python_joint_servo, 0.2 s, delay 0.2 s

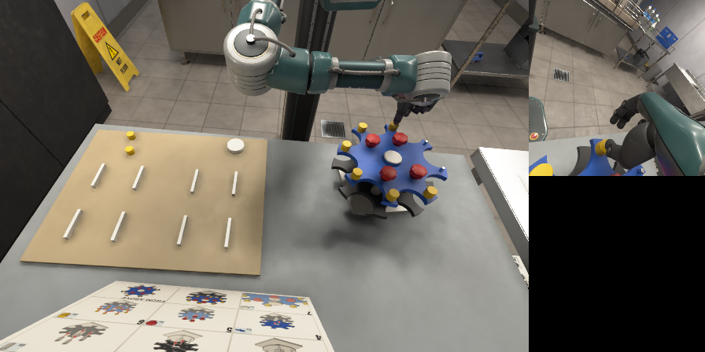R joints 68 24 -84 103 107 -66 -61, 350 105 163, -7 9 -99, -66 75 12, 26, tips 16 29 122, 23 69 126, 7 70 125, -10 40 65, -22 39 59. Torso joints 824. Base. Camera 808 -356 611, -58 13 -81, 17 98 4
arm.servo_j([1.186, 0.418, -1.474, 1.793, 1.861, -1.160, -1.073])
arm.gripper.move(0.026)
arm.move_thumb(0.016, 0.029, 0.122)
arm.move_index(0.023, 0.069, 0.126)
arm.move_middle(0.007, 0.070, 0.125)
arm.move_ring(-0.010, 0.040, 0.065)
arm.move_little(-0.022, 0.039, 0.059)
torso.move(0.824)
base.move(0.000, 0.000, 0.000)

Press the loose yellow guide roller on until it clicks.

arm.servo_j([1.162, 0.418, -1.477, 1.782, 1.866, -1.154, -1.096])
arm.gripper.move(0.035)
arm.move_thumb(0.014, 0.019, 0.126)
arm.move_ring(-0.010, 0.040, 0.066)
arm.move_little(-0.021, 0.039, 0.059)
torso.move(0.822)
base.move(0.000, 0.000, 0.001)
